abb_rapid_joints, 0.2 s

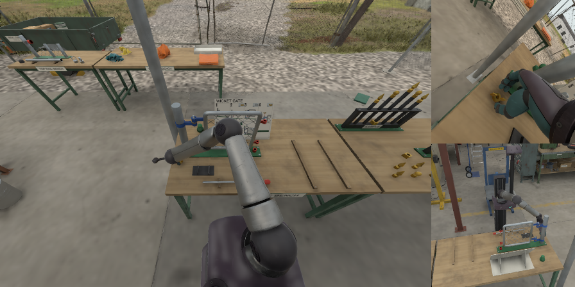R joints -19 73 42 80 72 -48 -81, 541 396 811, 1 -7 -100, 97 22 0, 35, tips 15 22 124, 24 72 125, 7 72 125, -10 41 66, -22 39 60. Torso joints 731. Base. Head 0 50. Camera 20 156 1612, 64 0 -77, 0 -100 0
MoveAbsJ [-18.7,73.1,41.9,80.0,72.4,-48.1,-81.1], vmax, fine, tool0;
g_MoveTo 35.3;
Set_thumb [15.1,21.7,124.0];
Set_index [23.6,71.9,125.2];
Set_middle [6.5,72.0,124.8];
Set_ring [-9.9,40.5,66.1];
Set_little [-21.6,39.0,59.9];
Set_torso [730.6];
Set_base [0.0,0.0,0.0];
Set_head [-0.1,50.0];

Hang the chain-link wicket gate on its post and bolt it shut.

MoveAbsJ [-19.2,74.9,41.0,79.0,70.8,-47.5,-79.7], vmax, fine, tool0;
g_MoveTo 35.6;
Set_thumb [15.3,21.4,124.0];
Set_index [23.6,72.1,125.2];
Set_middle [6.5,72.1,124.8];
Set_ring [-9.9,40.5,65.4];
Set_little [-20.6,38.8,59.5];
Set_base [0.0,-0.2,0.0];
Set_head [0.0,50.1];
